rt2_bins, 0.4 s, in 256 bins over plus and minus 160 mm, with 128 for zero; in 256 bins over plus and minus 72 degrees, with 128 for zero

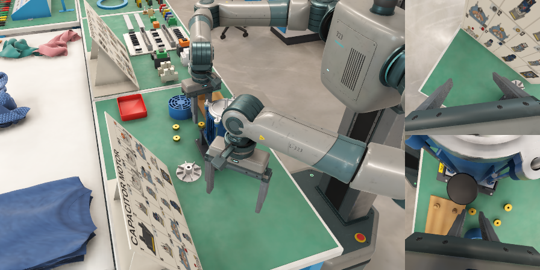R 573 -144 864, 0 0 -100, 99 13 0, 38. L 631 291 950, 1 0 -100, 71 -71 1, 122. Base. Camera 878 769 1621, -24 -71 -66, -95 32 0

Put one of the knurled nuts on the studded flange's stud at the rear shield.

0 128 128 117 128 128 128 179 128 128 128 128 128 128 13 128 128 128
